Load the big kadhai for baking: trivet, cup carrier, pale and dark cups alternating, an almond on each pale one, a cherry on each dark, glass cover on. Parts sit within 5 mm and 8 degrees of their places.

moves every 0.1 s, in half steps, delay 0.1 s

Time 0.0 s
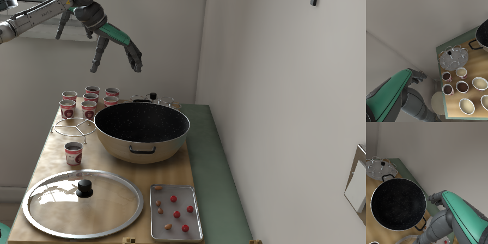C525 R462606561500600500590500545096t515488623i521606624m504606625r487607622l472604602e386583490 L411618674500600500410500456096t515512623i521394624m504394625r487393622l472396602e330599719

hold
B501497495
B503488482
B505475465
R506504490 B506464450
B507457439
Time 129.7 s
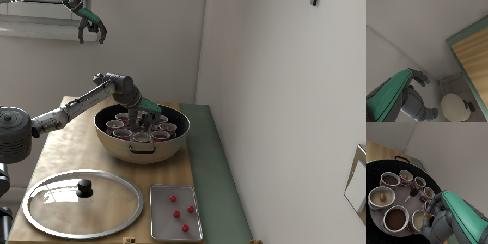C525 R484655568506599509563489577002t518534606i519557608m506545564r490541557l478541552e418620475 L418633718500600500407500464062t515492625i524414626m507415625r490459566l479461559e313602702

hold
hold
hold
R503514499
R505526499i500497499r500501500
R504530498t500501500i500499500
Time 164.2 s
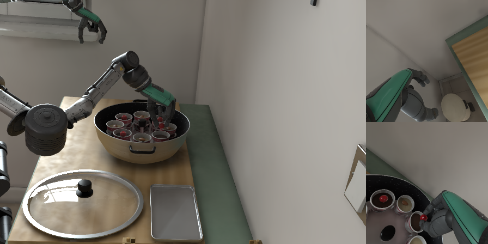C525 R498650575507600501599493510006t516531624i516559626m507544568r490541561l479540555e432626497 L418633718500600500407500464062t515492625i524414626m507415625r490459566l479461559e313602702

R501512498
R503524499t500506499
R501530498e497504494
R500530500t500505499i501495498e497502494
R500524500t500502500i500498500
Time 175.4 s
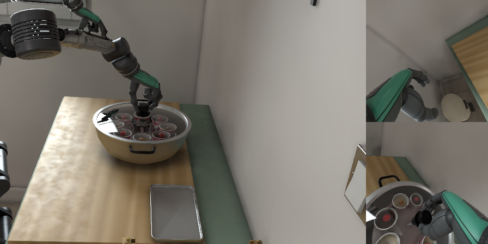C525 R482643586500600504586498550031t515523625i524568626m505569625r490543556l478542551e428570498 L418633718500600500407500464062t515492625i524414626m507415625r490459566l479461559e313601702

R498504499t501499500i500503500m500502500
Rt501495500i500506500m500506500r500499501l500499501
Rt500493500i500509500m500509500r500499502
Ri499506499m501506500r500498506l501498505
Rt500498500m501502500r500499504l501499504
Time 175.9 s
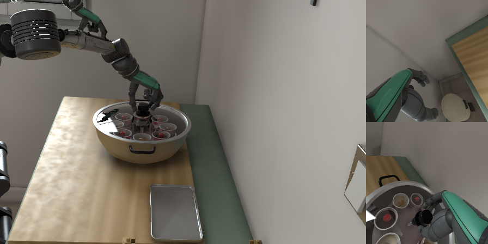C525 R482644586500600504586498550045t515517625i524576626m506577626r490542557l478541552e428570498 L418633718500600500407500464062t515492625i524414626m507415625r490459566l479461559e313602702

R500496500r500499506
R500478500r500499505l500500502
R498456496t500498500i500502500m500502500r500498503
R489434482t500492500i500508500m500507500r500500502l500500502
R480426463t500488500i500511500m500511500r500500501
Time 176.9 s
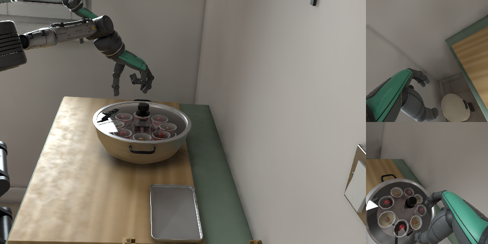C525 R472624567501600505586497550070t515504625i524589625m506589626r490540566l479540559e415572478 L418633718500600500407500464062t515492625i524414626m507415625r490459566l479461559e313602702

R473486447
R485494473l500499501
hold
R500500500
hold
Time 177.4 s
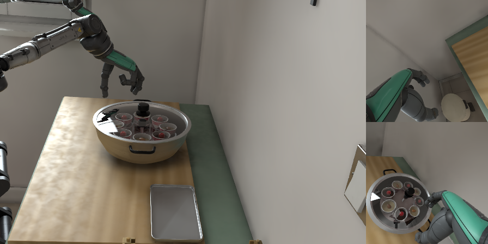C525 R467622558501600504586497551070t515504625i524589625m506589626r490540566l479539560e408583468 L418633718500600500407500464062t515492625i524414626m507415625r490459566l479461559e313602702

hold
hold
hold
hold
hold
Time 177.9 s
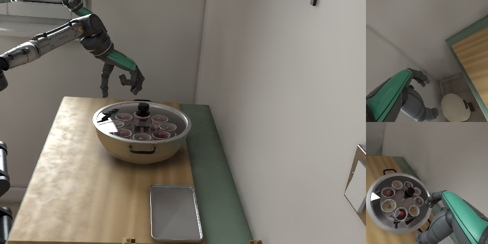C525 R467622558500600504586498550070t515504625i524589625m506589626r490540566l479539560e408583468 L418633718500600500407500464062t515492625i524414626m507415625r490459566l479461559e313602702

hold
hold
hold
hold
hold
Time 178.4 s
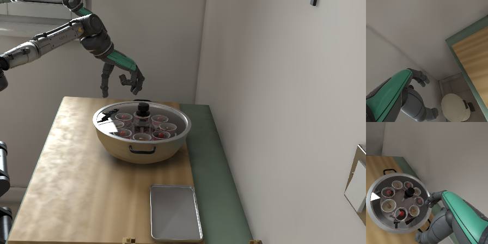C525 R467622558500600504586498550070t515504625i524589625m506589626r490540566l479539560e408583468 L418633718500600500407500464062t515492625i524414626m507415625r490459566l479461559e313602702

done
